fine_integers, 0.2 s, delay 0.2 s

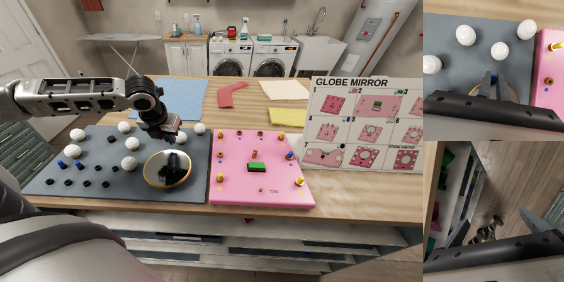R 273 -402 1016, 15 -9 -98, -50 -87 0, 110. L 399 349 991, 33 9 -94, 26 -96 0, 13. Base. Head 28 43. Camera 113 39 1350, 65 34 -68, 47 -88 0
27306,-40166,101590,29836,-7914,2623,11000,39889,34920,99074,-30230,-4052,-5251,1252,0,0,0,4888,7490

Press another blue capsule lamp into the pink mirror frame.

27304,-40175,101583,29841,-7915,2618,11000,46760,27615,99092,-30246,-4042,-5300,46,-6,2,2,4888,7490
